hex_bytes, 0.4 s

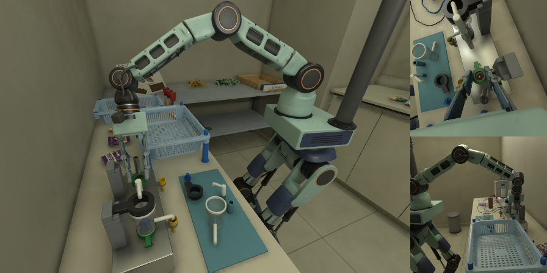R -195 378 435, 15 89 -44, -95 0 -31, 34. Base. Camera 509, 1 49 87, 100 -3 0

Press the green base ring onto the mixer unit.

7C07F68247FA81F7FEFFF800800800
